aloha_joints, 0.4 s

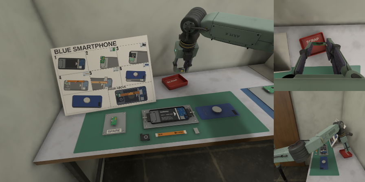R joints 19 110 -87 72 -89 84 51, 881 202 96, 38 3 -92, 7 -100 0, 42. Torso joints 537. Camera 249 354 443, 79 10 -60, 5 -99 -11
[0.331, 1.920, -1.525, 1.261, -1.555, 1.466, 0.882, 0.35, 0.537]

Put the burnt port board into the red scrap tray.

[0.354, 1.872, -1.494, 1.311, -1.534, 1.410, 0.665, 0.33, 0.537]
